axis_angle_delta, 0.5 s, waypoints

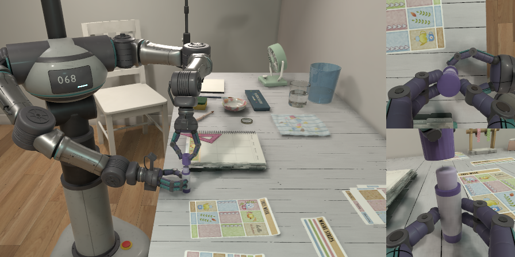R 431 179 34, 55 83 -11, 84 -55 0, 15, tips 0 -14 96, 8 13 97, -8 13 96. L 430 186 103, 30 -18 -94, -59 -81 -3, 12, tips 0 12 95, 8 -12 96, -8 -12 96. Camera 1030 -127 514, -78 43 -45, 49 87 0

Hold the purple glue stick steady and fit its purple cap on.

right position: 0.0 0.0 0.0; gripper: 0.1; thumb: 0.0 1.6 -0.7; index: 0.0 -1.3 -0.5; middle: 0.0 -1.2 -0.5
left position: 0.3 -0.2 -1.6; rotation: -0.58 0.57 0.58 0.1; gripper: 0.0; thumb: 0.0 -1.9 -1.0; index: 0.0 1.7 -0.8; middle: 0.0 1.7 -0.8
